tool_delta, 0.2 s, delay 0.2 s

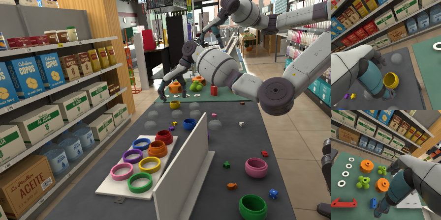R 266 130 1364, 0 100 0, -81 0 59, 119, tips 21 -14 152, 30 130 154, 6 130 155. L 6 333 1080, 1 100 1, 100 -1 7, 82, tips 21 -6 153, 30 -109 154, 5 -109 154. Base. Camera 402, -4 35 94, 99 12 0

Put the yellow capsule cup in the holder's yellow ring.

R500500500t500500500 L499499530501499499480t500488500i500512500m500511500 B500500500
